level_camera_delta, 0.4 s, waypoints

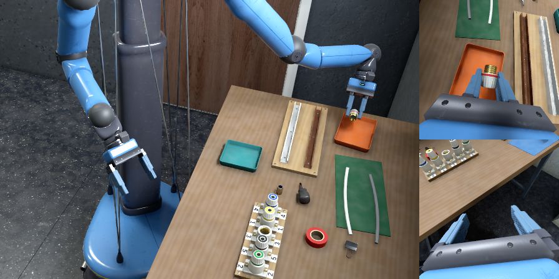R -126 1079 1111, 53 65 -55, -71 -3 -71, 94. L 601 1081 1526, -20 77 -61, -95 0 32, 33. Base. Camera 1959, 5 63 78, 100 -8 0

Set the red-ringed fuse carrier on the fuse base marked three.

R500500500 L464493393526525462468 B500500500
